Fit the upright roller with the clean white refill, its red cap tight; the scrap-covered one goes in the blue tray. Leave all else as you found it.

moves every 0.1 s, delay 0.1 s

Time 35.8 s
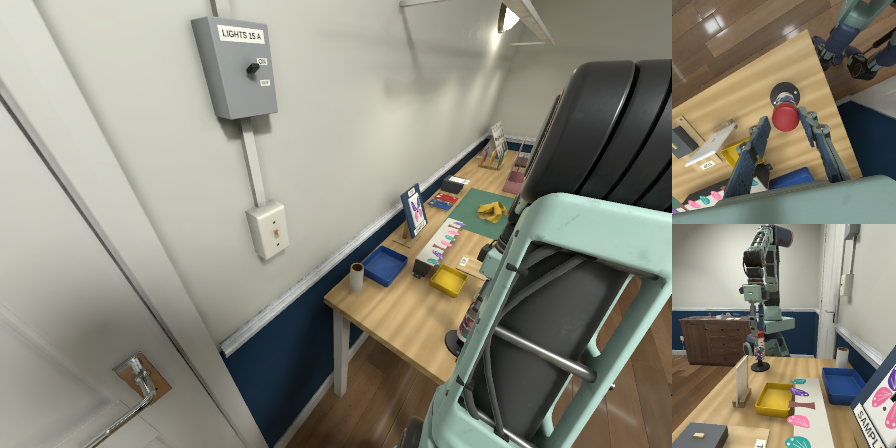C534 R595625344500600500421500439044e548509287

R502500502501450500500
R502500502501441500500
R502501502501439500500
R502501502501438500500
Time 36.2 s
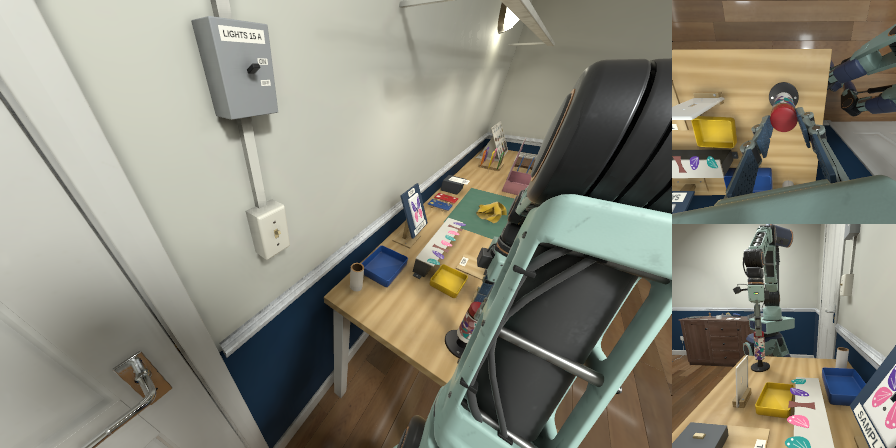C534 R595625344500600499480499402042e549509286

R502501502501439500500
R502501502501439500500
R502501502501439500500
R502501502501438500500
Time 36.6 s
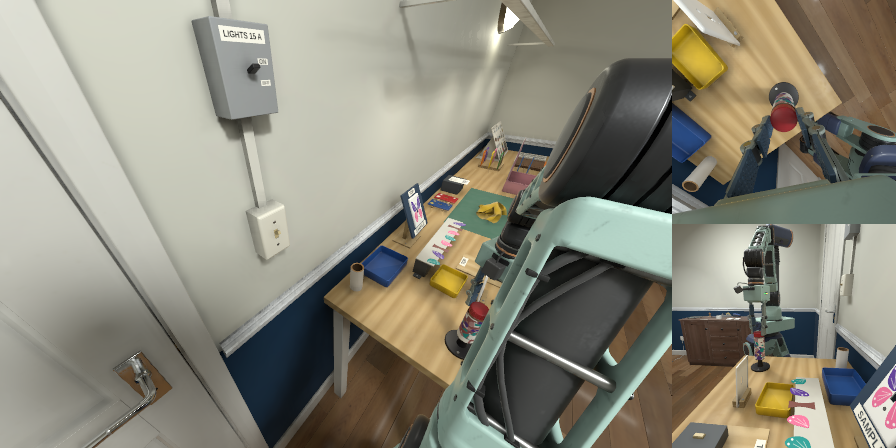C534 R595624344500600499564499423042e551509285

R502501502501439500500
R502501502501439500500e508501494
R502501502501439500500
R502501502501438501500
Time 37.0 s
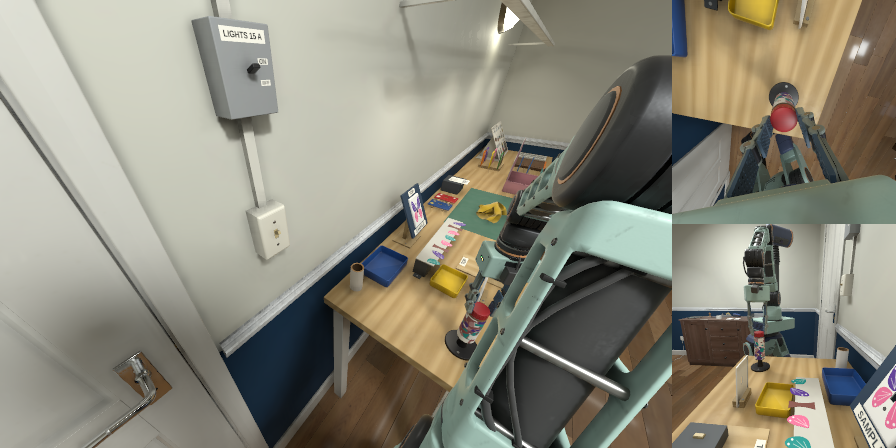C534 R595624344501600499600499502042e553509283

R502501502501439501500
R502501502501439501500
R502501502501438501500
R502501502501437501500
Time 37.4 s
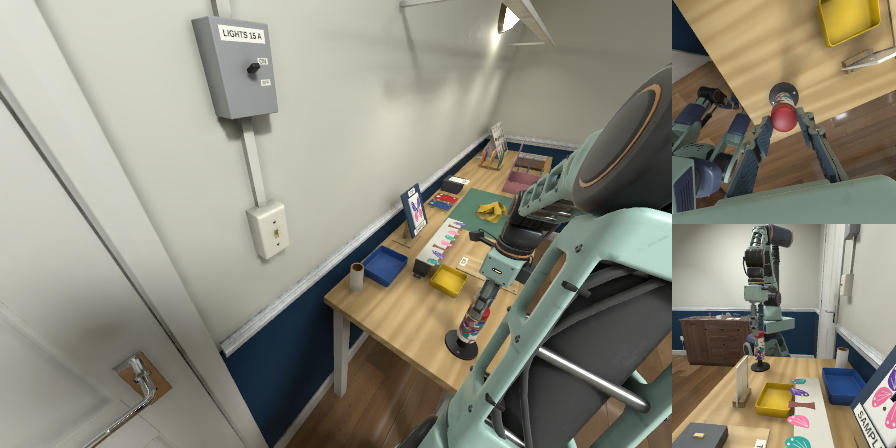C534 R595624344501600499561500579042e555509281

R501501502501438500500
R501501502501438500500
R501501502501439500500e511502494
R501501502501438500500
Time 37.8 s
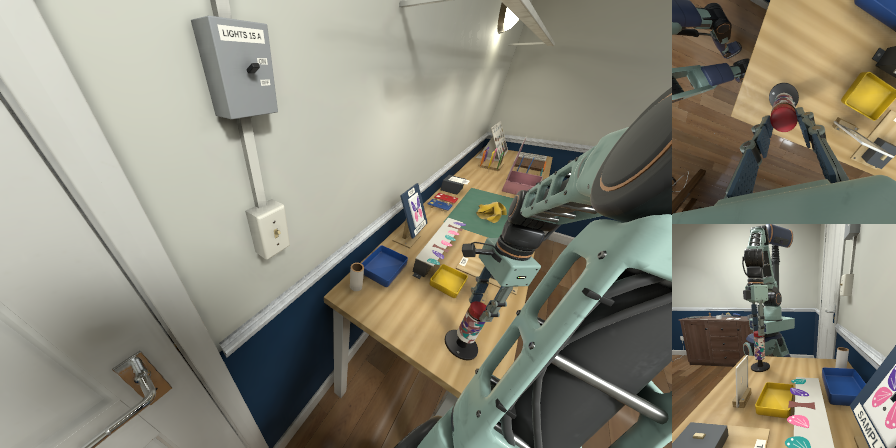C534 R595624344500600499476500597042e558510279

R501501502501442500500
R501501502501463500500
R501501502501486500500
hold
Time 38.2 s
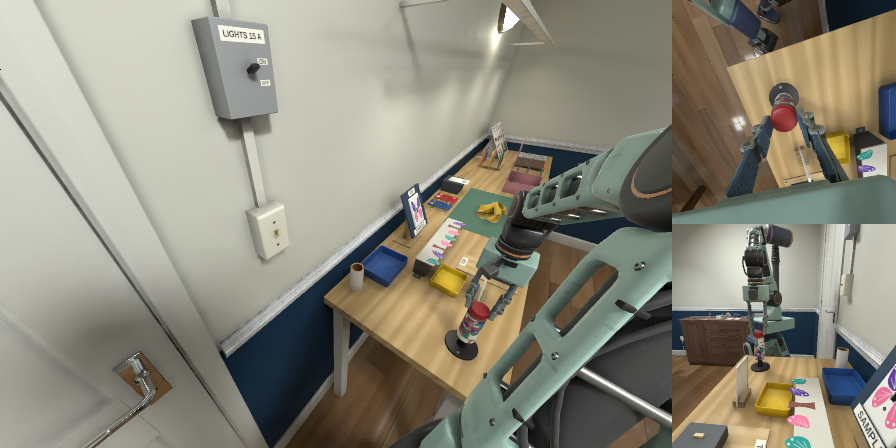C534 R595624344500600499422500563042e560510278

hold
R501500502501507500512
R501500502501518500500
R501500502501536500500
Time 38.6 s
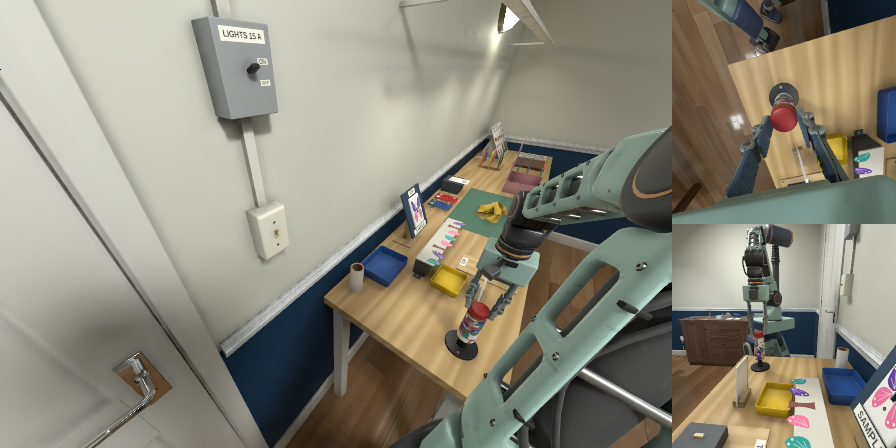C534 R595624344500600500427500568045e560510278

R500500500500550500500
R500500499500557500500
R500500500500560501500
R500500500500559501500
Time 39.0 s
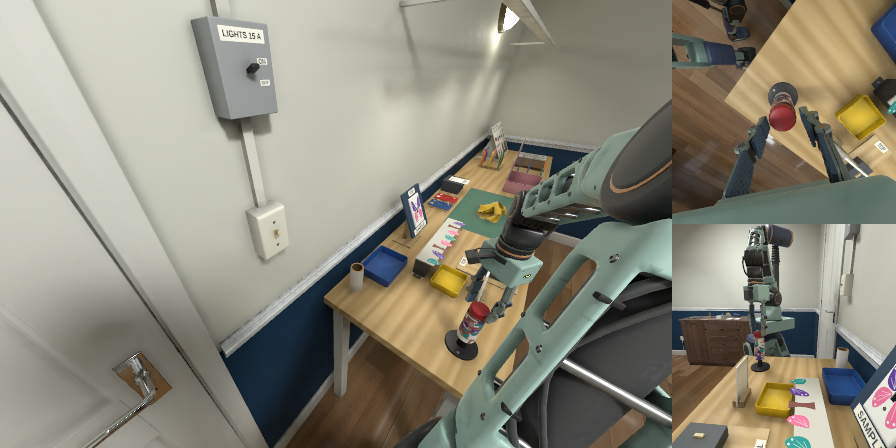C534 R595625344500600500493500600054e557510280

R500500500499559500500
R500500500499560500500
R500500500500559500500
R500500500500558500500e498500502
